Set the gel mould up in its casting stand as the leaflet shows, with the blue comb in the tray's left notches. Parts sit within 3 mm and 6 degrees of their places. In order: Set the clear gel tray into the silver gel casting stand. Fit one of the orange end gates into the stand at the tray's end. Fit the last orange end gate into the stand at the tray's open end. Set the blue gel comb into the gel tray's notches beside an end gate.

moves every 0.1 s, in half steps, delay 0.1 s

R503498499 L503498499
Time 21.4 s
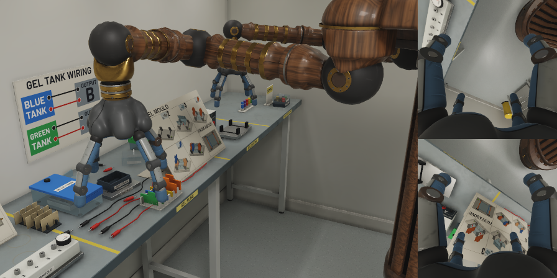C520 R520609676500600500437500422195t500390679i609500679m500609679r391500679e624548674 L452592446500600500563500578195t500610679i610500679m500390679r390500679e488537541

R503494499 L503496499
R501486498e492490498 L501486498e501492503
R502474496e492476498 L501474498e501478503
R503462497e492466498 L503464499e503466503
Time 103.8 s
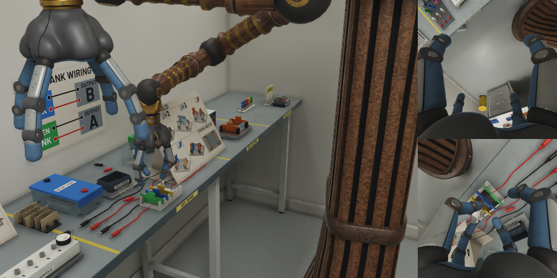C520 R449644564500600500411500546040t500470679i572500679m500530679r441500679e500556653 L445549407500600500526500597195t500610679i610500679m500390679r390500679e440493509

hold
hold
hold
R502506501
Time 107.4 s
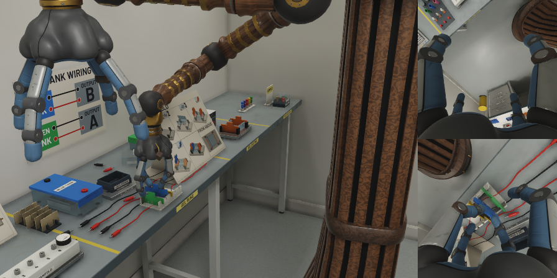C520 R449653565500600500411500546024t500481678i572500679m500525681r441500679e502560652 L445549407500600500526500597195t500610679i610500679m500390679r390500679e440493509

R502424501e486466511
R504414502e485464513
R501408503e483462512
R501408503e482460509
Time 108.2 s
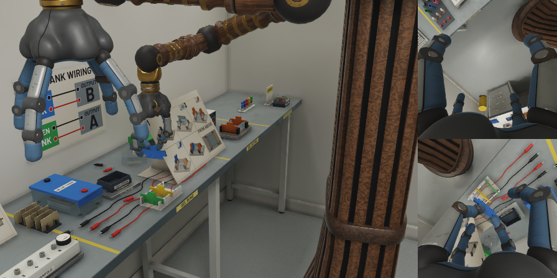C520 R449616566499600500411499546024t500481678i572500679m500525681r441500679e497544659 L445549407500600500526500597195t500610679i610500679m500390679r390500679e440493509

R509454518
R507472514
R505488509
hold
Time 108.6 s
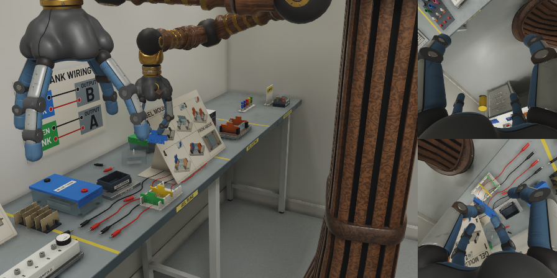C520 R450606569499600501411499546024t500481678i572500679m500525681r441500679e497539662 L445549407500600500526500597195t500610679i610500679m500390679r390500679e440493509

hold
hold
R504498500
hold
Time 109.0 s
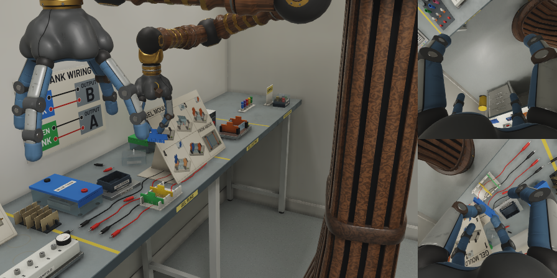C520 R450605569499600501411499546024t500481678i572500679m500525681r441500679e497539662 L445549407500600500526500597195t500610679i610500679m500390679r390500679e440493509

hold
hold
R509484513
R516466527
R522458548e525480540
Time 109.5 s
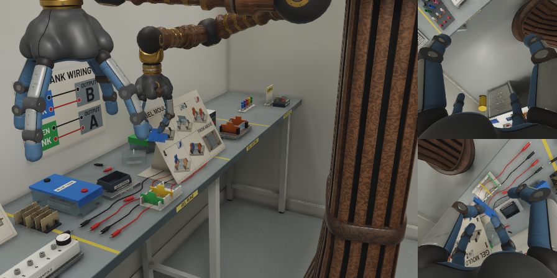C520 R451604570499600501411499546024t500481678i572500679m500525681r441500679e498538663 L445549407500600500526500597195t500610679i610500679m500390679r390500679e440493509

R530460564e537476553
R537468581e556482565
R541478592502502501500e567488569
R543488597e578492569
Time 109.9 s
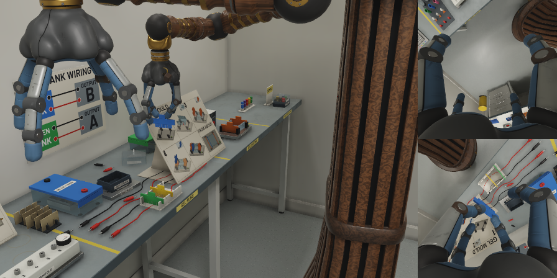C520 R457596583499600501411498546024t500481678i572500679m500525681r441500679e507534675 L445549407500600500526500597195t500610679i610500679m500390679r390500679e440493509

R543496597500500500500e586492566
R544498595e590492562
R544500595502500501500e593492556
R544500595e595490551
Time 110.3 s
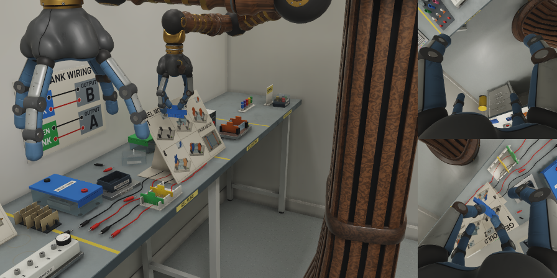C520 R466594605497600501411497546024t500481678i572500679m500525681r441500679e527532690 L445549407500600500526500597195t500610679i610500679m500390679r390500679e440493509

R543498597e593488541
R543498597503500499500e597486538
R544500595e598484532
R542498594502500501500e598484526
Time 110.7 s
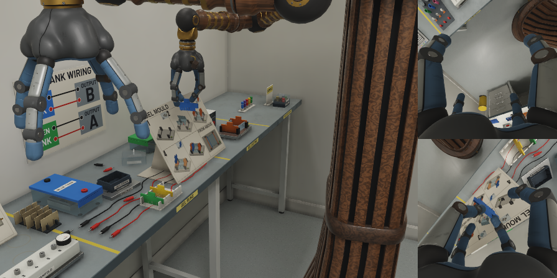C520 R476594627497600501411496546024t500481678i572500679m500525681r441500679e550530701 L445549407500600500526500597195t500610679i610500679m500390679r390500679e440493509

R542498594e600482522
R544498595
R542498594
R542498594502502501500
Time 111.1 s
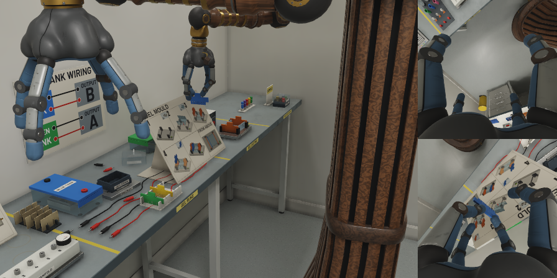C520 R485594649496600502411496546024t500481678i572500679m500525681r441500679e574526706 L445549407500600500526500597195t500610679i610500679m500390679r390500679e440493509

R543500593e586484500
R543498593502500501500e580478498
R542498594e573480494
R542498594502500501500e568482492
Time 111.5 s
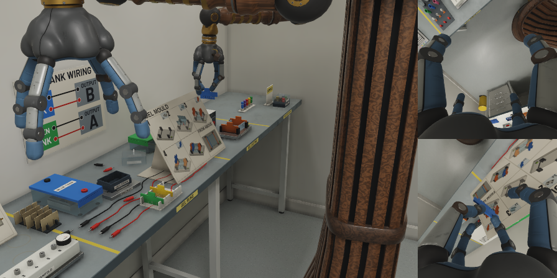C520 R494595670495600502411495546024t500481678i572500679m500525681r441500679e595523706 L445548407500600500526500597195t500610679i610500679m500390679r390500679e440493509

R544498595
R543498593504500502500
R543498593
R543498593e543488489
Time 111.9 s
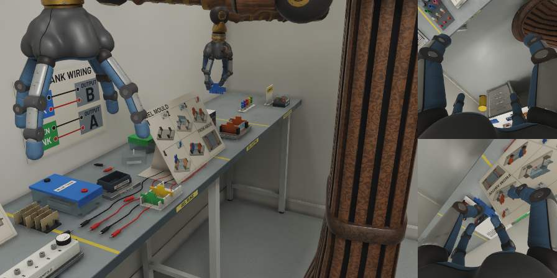C520 R503595692494600503411494546024t500481678i572500679m500525681r441500679e611520703 L445548408500600500526500597195t500610679i610500679m500390679r390500679e440493509

R543500593e535486490
R541506592e531494490
R542516590502502501500e522504490
R538536584e518516491
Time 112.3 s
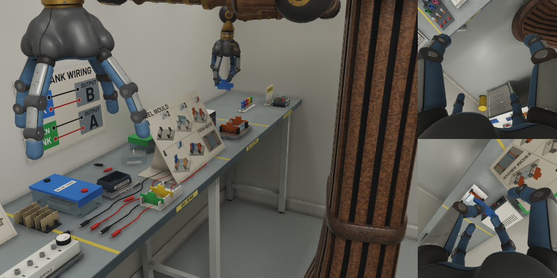C520 R513596714494600503411493546024t500481678i572500679m500525681r441500679e621518700 L445548407500600500526500597195t500610679i610500679m500390679r390500679e440493509

R534554575504500502500e508522493
R527572556e499536493
R521586541e494544493
R513598524e488550492
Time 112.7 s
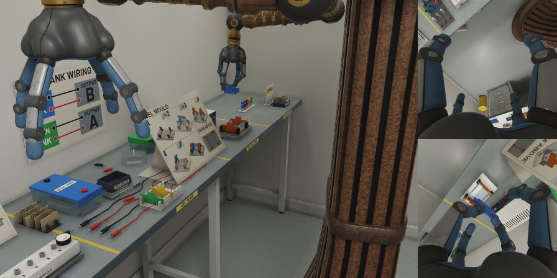C520 R520607731493600503412493546024t500481678i572500679m500525681r441500679e624523698 L445548408500600500526500597195t500610679i610500679m500390679r390500679e440493509

R505600509e485554491
R501590498e485550491
R501578494504500502500e486544491
R501562494
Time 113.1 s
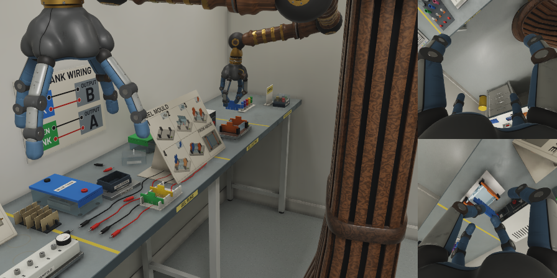C520 R522629735493600503412492546024t500481678i572500679m500525681r441500679e622534696 L445548408500600500526500597195t500610679i610500679m500390679r390500679e440493509

R500548496
R500534496
R500522496
R501512498
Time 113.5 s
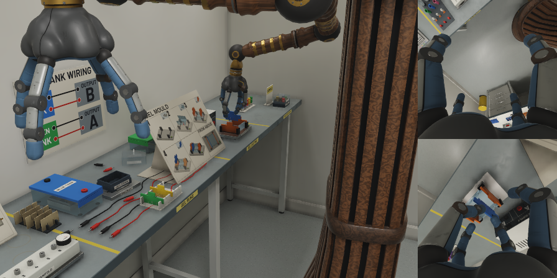C520 R522641735493600504412491546024t500481678i572500679m500525681r441500679e620541694 L445548407500600500526500597195t500610679i610500679m500390679r390500679e440493509

R501506498
R502502496
hold
hold
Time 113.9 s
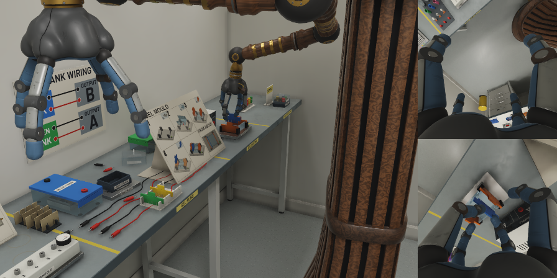C520 R522643735492600505412491546024t500481678i572500679m500525681r441500679e620542693 L445548408500600500526500597195t500610679i610500679m500390679r390500679e440493509

hold
hold
hold
R500496496
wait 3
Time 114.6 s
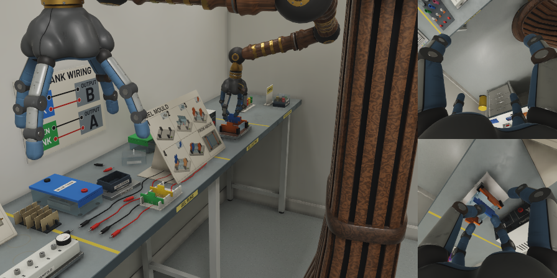C520 R522643735493600505412491546024t500481678i572500679m500525681r441500679e620542693 L445548407500600500526500597195t500610679i610500679m500390679r390500679e440493509

R502504496503500503500
R503508495506500507500
R504510495506500507500
R504510495506500507500
R503514497
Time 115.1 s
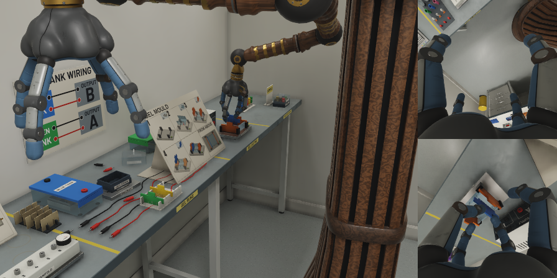C520 R522645734489599508412487546024t500481678i572500679m500525681r441500679e622544691 L445548408500600500526500597195t500610679i610500679m500390679r390500679e440493509

R501516498501500503500e496506500
R501516498
R502512496
R503504495
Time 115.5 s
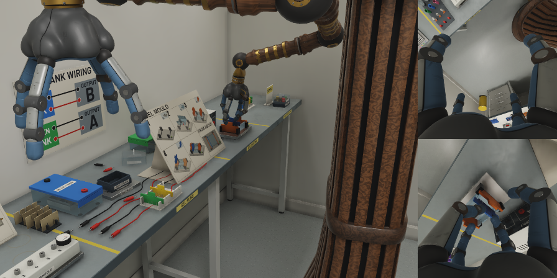C520 R522649734487599509412484545024t500481678i572500679m500525681r441500679e623546690 L445549407500600500526500597195t500610679i610500679m500390679r390500679e440494509

R506500496
R506498496
R506498496501500498500
R503500497500500496500
